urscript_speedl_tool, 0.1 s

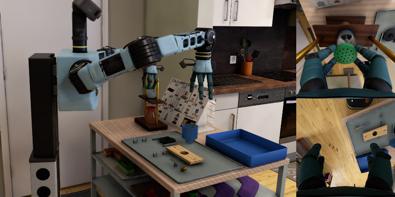R 216 296 1361, 0 100 0, -17 0 99, 112, tips 19 -66 131, 19 66 131, -19 66 131, -19 -66 131. L 15 430 2134, -9 99 -5, 42 -1 -91, 41, tips 19 28 131, 19 -29 131, -19 -29 131, -19 28 131. Base. Camera 1509, 1 23 97, 100 -3 0

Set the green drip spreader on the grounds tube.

speedl(in_tool([-0.003, -0.001, 0.001, 0.00, 0.00, 0.00]), a=5) # right
rq_move(0) # right
set_thumb([0.000, 0.000, 0.000]) # right
set_index([0.000, 0.000, 0.000]) # right
set_middle([0.000, 0.000, 0.000]) # right
set_ring([0.000, 0.000, 0.000]) # right
speedl(in_tool([0.032, 0.005, 0.020, 0.01, -0.02, 0.00]), a=5) # left
rq_move(197) # left
set_thumb([0.000, 0.000, 0.000]) # left
set_index([0.000, 0.000, 0.000]) # left
set_middle([0.000, 0.000, 0.000]) # left
set_ring([0.000, 0.000, 0.000]) # left
set_base([0.000, 0.000, 0.00])
